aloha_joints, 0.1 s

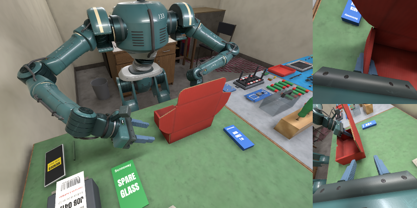R joints 61 55 -68 85 126 -64 -68, 505 -180 947, 4 81 -58, 99 -10 -7, 52. L joints 54 44 -87 121 24 -79 84, 433 144 826, 55 0 -84, 2 -100 0, 9. Torso joints 400. Base. Camera 797 -278 1330, -70 32 -64, 42 91 -1
[0.942, 0.773, -1.510, 2.120, 0.413, -1.386, 1.458, 0.08, 1.073, 0.955, -1.183, 1.488, 2.192, -1.113, -1.194, 0.47, 0.400, 0.000, 0.000, 0.000]

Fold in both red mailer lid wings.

[0.920, 0.773, -1.529, 2.107, 0.365, -1.366, 1.475, 0.01, 1.074, 0.783, -1.134, 1.247, 2.240, -1.210, -1.396, 0.47, 0.399, 0.000, 0.000, 0.000]
